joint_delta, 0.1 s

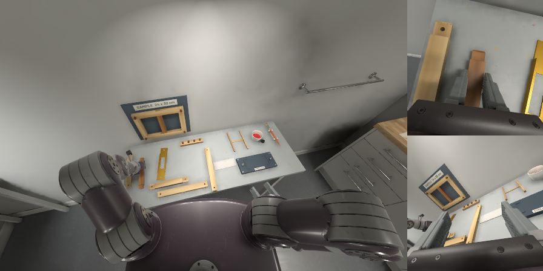R joints 103 39 85 70 -124 -79 -167, 225 -286 206, 92 38 -7, 32 -86 -41, 94. L joints 30 49 87 23 130 14 32, 469 381 25, 53 9 -84, 17 -99 0, 29. Torso joints 923. Base. Camera 14 -5 930, 59 -3 -80, -6 -100 0

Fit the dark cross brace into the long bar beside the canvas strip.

L500500503497501501498471 B500500500
